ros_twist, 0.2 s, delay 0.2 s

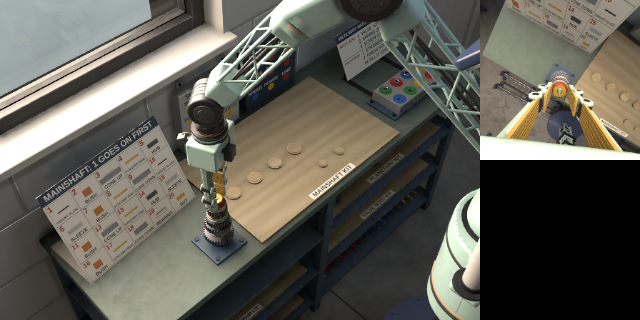R 612 469 220, 0 0 -100, 41 -91 0, 42. Camera -238 1136 1531, 50 -45 -74, -68 -73 -2

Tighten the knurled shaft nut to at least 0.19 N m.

twist: {linear: {x: 0.000, y: 0.000, z: 0.000}, angular: {x: 0.00, y: 0.00, z: 1.54}}
gripper: {position: 0.042}
